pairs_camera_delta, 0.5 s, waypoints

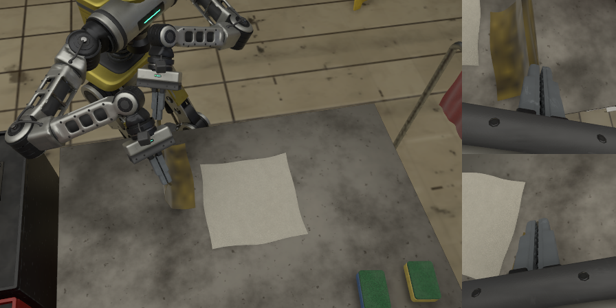R -162 60 1083, 35 88 32, -84 45 -31, 2. L -199 -104 1186, -10 97 21, -99 -11 5, 2. Camera 1986, 2 -54 -84

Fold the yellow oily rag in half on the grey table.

R: position x=-48 y=+36 z=+36 rotation rx=+1.6 ry=-0.8 rz=+0.4 grip=+1 | L: position x=-49 y=+34 z=+39 rotation rx=+0.2 ry=+0.0 rz=+0.2 grip=-2
